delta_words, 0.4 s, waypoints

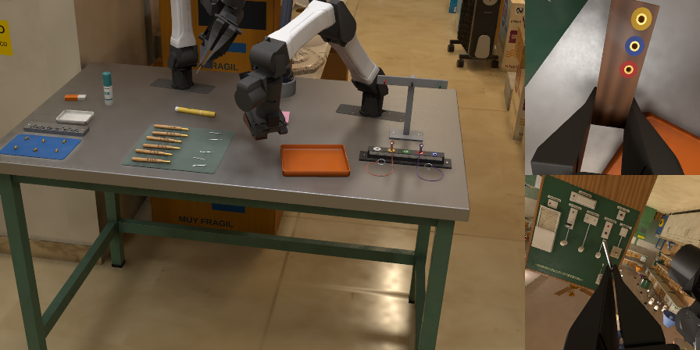R -142 623 1749, -26 25 -93, 85 52 -10, 4. L -1 798 1729, -7 97 23, 95 -1 32, 31. Camera 1650, 0 47 88, 100 -1 0

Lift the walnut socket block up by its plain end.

R right 3 up 2 away 3 tipaway 0 close 4 L left 3 up 22 away 2 tipaway 8 ccw 12 tipleft 4 close 10
